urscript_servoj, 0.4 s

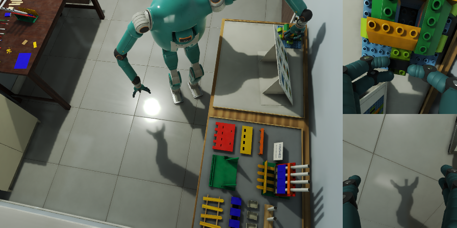R joints 8 44 -59 59 -150 18 132, 72 -418 339, 0 -1 -100, 1 100 -1, 126, tips 0 -75 146, 12 74 147, -12 74 147. L joints 91 111 -110 72 -60 65 43, 308 704 838, -9 0 -100, 31 95 -3, 22, tips 0 20 130, 12 -22 131, -12 -16 129. Torso joints 425. Base. Camera 1244 -280 2304, -42 3 -91, 28 95 -10
servoj([0.1424, 0.7669, -1.0271, 1.0315, -2.6235, 0.3060, 2.3008]) # right
rq_move(0) # right
set_thumb([0.000, -0.075, 0.146]) # right
set_index([0.012, 0.074, 0.147]) # right
set_middle([-0.012, 0.074, 0.147]) # right
servoj([1.5900, 1.9311, -1.9220, 1.2612, -1.0524, 1.1305, 0.7544]) # left
rq_move(211) # left
set_thumb([0.000, 0.020, 0.130]) # left
set_index([0.012, -0.022, 0.131]) # left
set_middle([-0.012, -0.016, 0.129]) # left
set_torso([0.425])
set_base([0.000, 0.000, 0.0000])

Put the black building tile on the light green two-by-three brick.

servoj([0.1419, 0.7671, -1.0261, 1.0328, -2.6247, 0.3072, 2.3013]) # right
servoj([1.5834, 1.9201, -1.9230, 1.2646, -1.0713, 1.1227, 0.7745]) # left
rq_move(241) # left
set_thumb([0.000, 0.015, 0.128]) # left
set_index([0.012, -0.015, 0.128]) # left
set_middle([-0.012, -0.016, 0.130]) # left
